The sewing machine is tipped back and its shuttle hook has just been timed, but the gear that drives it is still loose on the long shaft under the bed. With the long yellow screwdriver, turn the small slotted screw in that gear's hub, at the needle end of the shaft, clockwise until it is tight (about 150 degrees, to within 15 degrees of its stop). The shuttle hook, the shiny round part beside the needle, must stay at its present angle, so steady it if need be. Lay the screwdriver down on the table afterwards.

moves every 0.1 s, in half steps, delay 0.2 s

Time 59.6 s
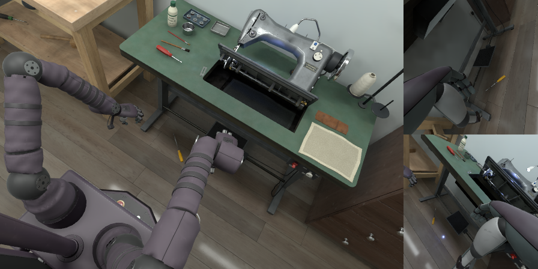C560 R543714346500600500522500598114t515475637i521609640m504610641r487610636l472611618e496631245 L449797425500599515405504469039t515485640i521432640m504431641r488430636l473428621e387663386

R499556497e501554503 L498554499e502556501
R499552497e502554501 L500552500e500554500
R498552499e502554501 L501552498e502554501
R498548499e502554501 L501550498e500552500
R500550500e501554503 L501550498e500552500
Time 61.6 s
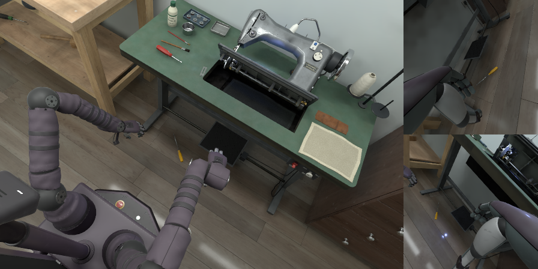C560 R543752346500600500522500598114t515475637i521609640m504610641r487610636l472611618e495670244 L448834425500599515405505469039t515485640i521432640m504431641r488430636l473428621e386701385

hold
hold
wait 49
L521514499
L545530501
L576552501
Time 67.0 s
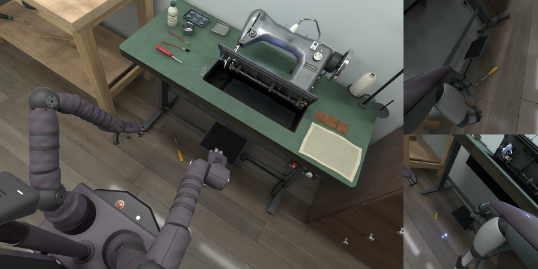C560 R543752346500600500522500598114t515475637i521609640m504610641r487610636l472611618e495670245 L449835425500599515405505469039t515485640i521432640m504431641r488430636l473428621e386701385

L597566503
L609576503
L614578503
L614578503
L614578501
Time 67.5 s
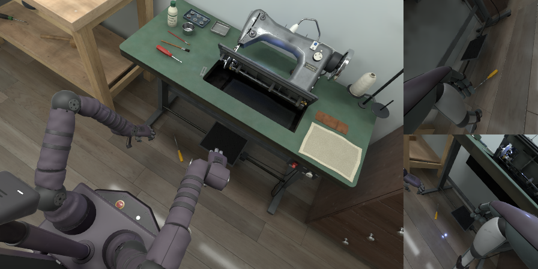C560 R543752346501600500522500598114t515475637i521609640m504610641r487610636l472611618e495670245 L468848426500599514405504469039t515485640i521432640m504431641r488430636l473428621e406713391

L614578501
L614578501
L614578503
R498498499 L614578503
L613580505
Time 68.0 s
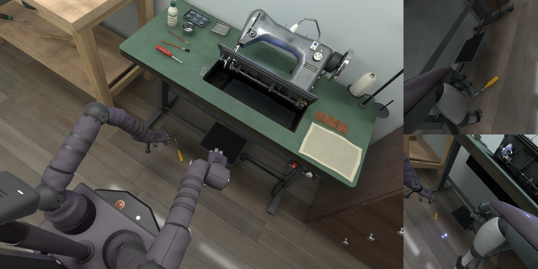C560 R544752346501600500522500597114t515475637i521609640m504610641r487610636l472611618e495670244 L489863427500599514405504469039t515485640i521432640m504431641r488430636l473428621e425727391

L611582504
L608586504
L601588505
L581578504
L561562505
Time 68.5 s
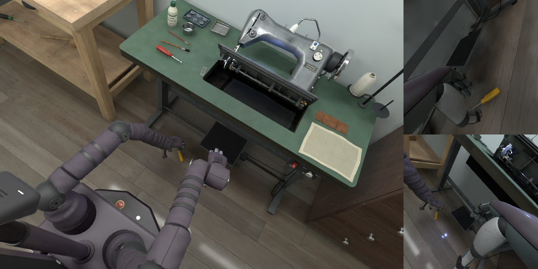C560 R543752346500600500522500598114t515475637i521609640m504610641r487610636l472611618e495670244 L512880428499599514405504469039t515485640i521432640m504431641r488430636l473428621e445748384

L535536502
L516516504
hold
hold
hold
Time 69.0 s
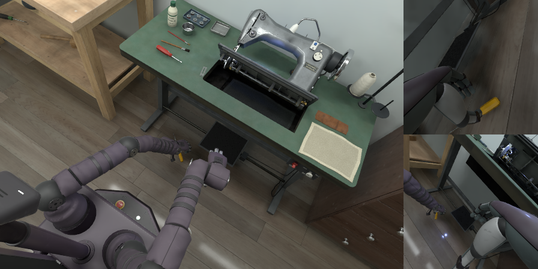C560 R543752346500600500522500598114t515475637i521609640m504610641r487610636l472611618e495670244 L522891429500599515405504469039t515485640i521432640m504431641r488430636l473428621e453767375

hold
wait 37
L498514499
L498532499
L496552498
L498558499
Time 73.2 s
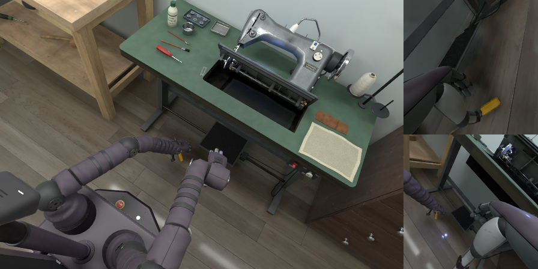C560 R543752346500600500522500598114t515475637i521609640m504610641r487610636l472611618e495670244 L522893429500599515405504469039t515485640i521432640m504431641r488430636l473428621e453769375

L498558499
L498552499
L500546500
L499538502
L500530500
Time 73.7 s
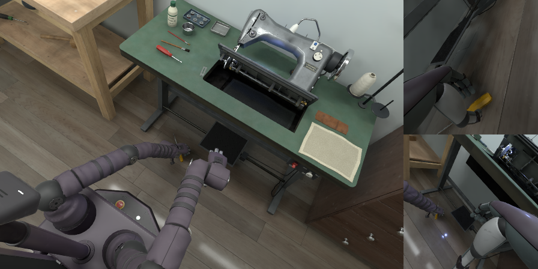C560 R543752346500600500522500598114t515475637i521609640m504610641r487610636l472611618e495670244 L521903429500599515405504469039t515485640i521432640m504431641r488430636l473428621e452781372

L500520500
L498512499
L496510498500500500500
hold
hold
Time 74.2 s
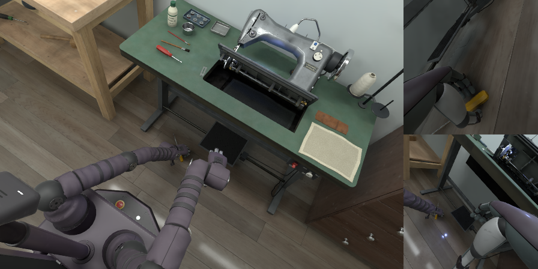C560 R543752346500600500522500598114t515475637i521609640m504610641r487610636l472611618e495670244 L522908429500599515405504469040t515486639i521432640m504431641r488430636l473428621e451791367

hold
L497508496t499499501
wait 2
L497506496t498498500
L497502496t499495500i500504501m500505500r500505500l500505500
hold
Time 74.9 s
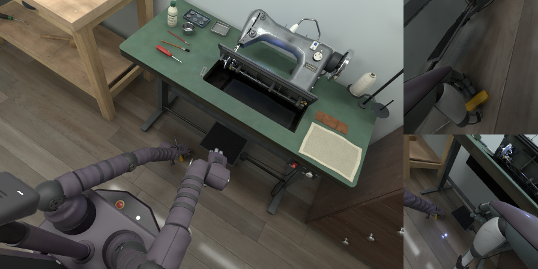C560 R543752346500600500522500598114t515475637i521609640m504610641r487610636l472611618e495670245 L522908429499599514405504468040t516486640i521432640m504431641r488430636l473428621e451792367

Lt500495500i500505500m500505500r500506500l500505500
Lt500495500i500506500m500505500r500506500l500506500
Li500506500m500505500r500506500l500506500
Lt500494500i500506500m500505500r500506500l500506500
Li500506500m500505500r500506500l500506500
